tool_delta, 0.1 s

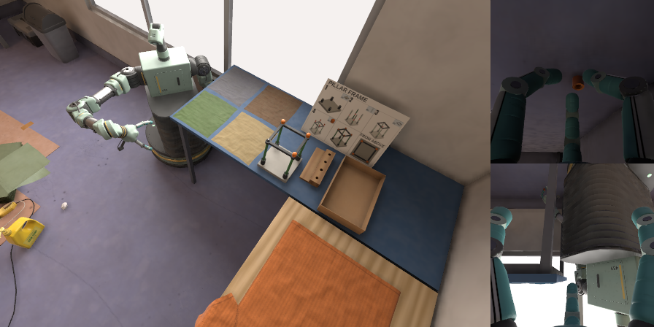R -473 1116 852, 36 79 50, -48 -31 82, 142, tips 0 -82 147, 71 41 147, -71 41 147. L 86 1839 1233, 28 95 -13, -7 15 99, 30, tips 0 23 146, 20 -11 147, -20 -11 147. Base. Camera 1875, 6 85 53, 100 -7 0

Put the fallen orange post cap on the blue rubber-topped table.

R501501500t500500500i499500500m499500500 L500500499500500500499t500500500i500500500m500500500 B502503500
